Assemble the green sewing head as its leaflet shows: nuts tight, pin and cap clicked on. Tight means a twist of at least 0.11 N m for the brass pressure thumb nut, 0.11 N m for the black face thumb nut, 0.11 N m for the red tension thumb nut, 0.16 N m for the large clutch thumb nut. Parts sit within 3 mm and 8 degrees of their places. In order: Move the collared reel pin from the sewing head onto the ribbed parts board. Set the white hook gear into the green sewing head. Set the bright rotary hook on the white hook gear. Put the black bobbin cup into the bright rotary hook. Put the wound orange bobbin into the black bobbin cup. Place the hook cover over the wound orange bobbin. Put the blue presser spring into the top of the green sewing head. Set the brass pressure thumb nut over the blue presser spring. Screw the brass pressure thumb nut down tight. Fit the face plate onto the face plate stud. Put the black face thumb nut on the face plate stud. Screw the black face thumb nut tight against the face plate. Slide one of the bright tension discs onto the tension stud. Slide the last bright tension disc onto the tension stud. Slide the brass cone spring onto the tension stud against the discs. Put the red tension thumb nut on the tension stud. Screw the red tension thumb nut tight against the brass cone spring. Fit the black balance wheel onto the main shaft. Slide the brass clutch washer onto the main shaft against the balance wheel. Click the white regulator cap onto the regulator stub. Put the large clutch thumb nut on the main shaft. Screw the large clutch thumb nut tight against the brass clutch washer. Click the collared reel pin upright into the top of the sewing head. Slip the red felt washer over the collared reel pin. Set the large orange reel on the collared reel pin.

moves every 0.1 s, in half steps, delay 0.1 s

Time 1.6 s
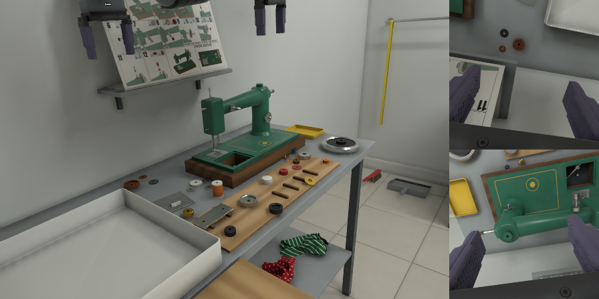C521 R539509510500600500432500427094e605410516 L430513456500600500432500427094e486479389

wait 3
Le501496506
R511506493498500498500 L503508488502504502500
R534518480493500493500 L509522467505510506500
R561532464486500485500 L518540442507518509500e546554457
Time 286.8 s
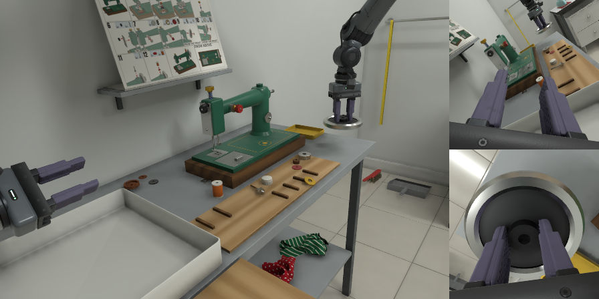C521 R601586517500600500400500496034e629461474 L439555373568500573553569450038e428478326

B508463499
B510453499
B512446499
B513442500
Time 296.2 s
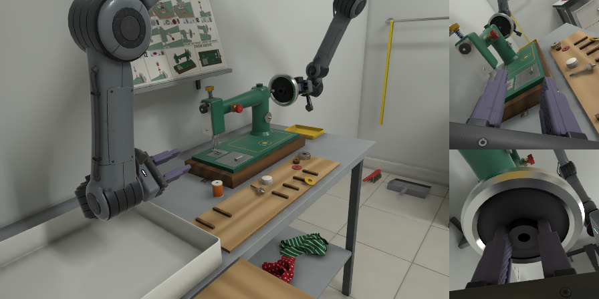C521 R557562556429484431570474434032e621488568 L471575425569500573553569450038e459498376

hold
R520498485501502508500
R540498467506502515500
R555500455506500517500
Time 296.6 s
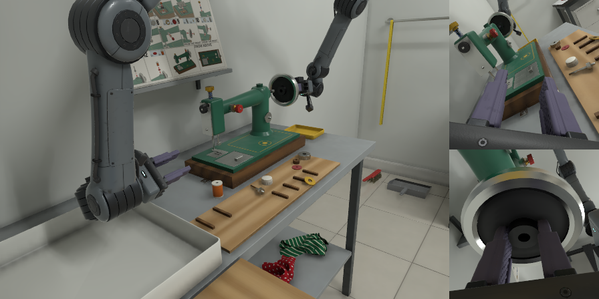C521 R559562554429482432571478433032e623488567 L471576426569500573552569450038e459498376

R557498453506500519500
R551496456507500521500 L498500502
R544498463506500517500
R526498479503500510500
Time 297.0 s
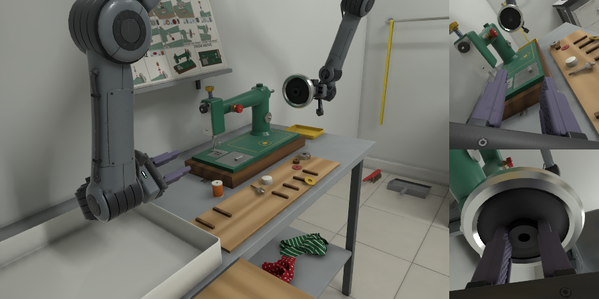C521 R571562544432477430573492432032e628488565 L471576425569500573552569450038e459498376

R509496495
R500496502498500502500
hold
R494498503
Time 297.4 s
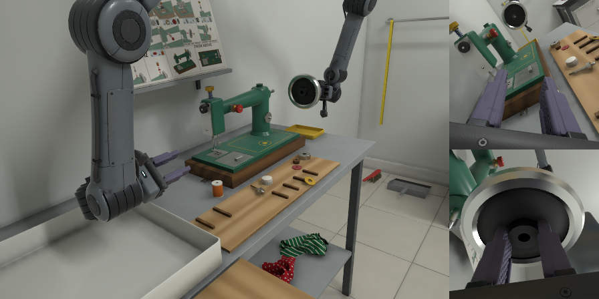C521 R574562542433476430573495432032e628488564 L471576426569500573552569450038e459498377

R478496517
R458496535
R441496549
R432496554
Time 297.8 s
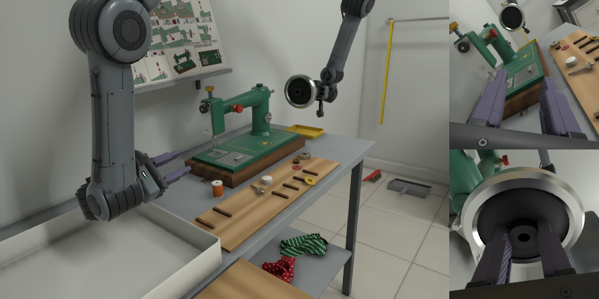C521 R567562548433476430573494432032e623490565 L471576426569500573552569450038e459498377

R432496554
R437496550
R453496528
R468496506498498502500
